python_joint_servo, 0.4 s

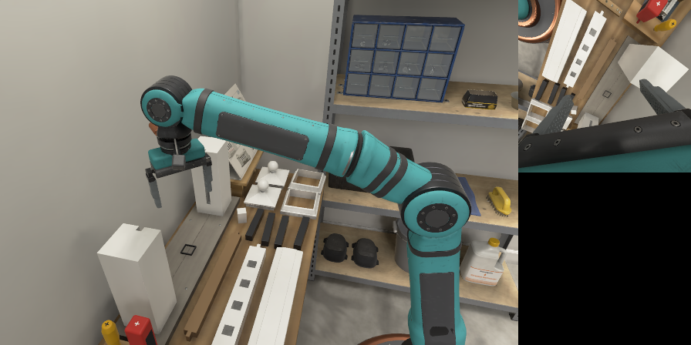R joints -50 9 68 0 103 50, 488 504 1165, 0 0 -100, 0 100 0, 110. Base. Camera -159 659 1637, 74 -40 -54, -49 -87 -1
arm.servo_j([-0.869, 0.152, 1.184, -0.001, 1.805, 0.869])
arm.gripper.move(0.110)
base.move(0.000, 0.000, 0.000)

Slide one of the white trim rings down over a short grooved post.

base.move(0.070, -0.020, 0.008)
